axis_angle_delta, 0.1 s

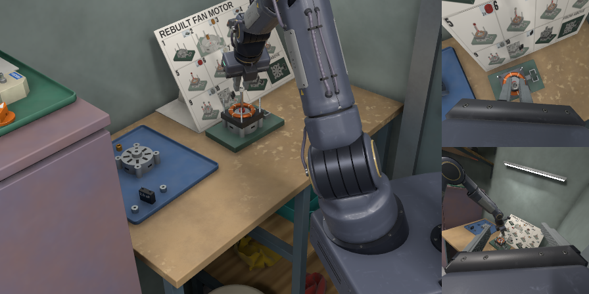R 349 -121 489, 55 83 -7, 78 -48 39, 110. L 570 249 147, 44 2 -90, 4 -100 0, 15. Base. Camera -668 588 857, 80 -18 -58, -25 -97 -5

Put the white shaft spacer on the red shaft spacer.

right rotation: -0.03 -1.00 0.06 0.1
left position: 0.0 0.0 -0.6; gripper: 0.9
base: 0.0 0.0 0.0
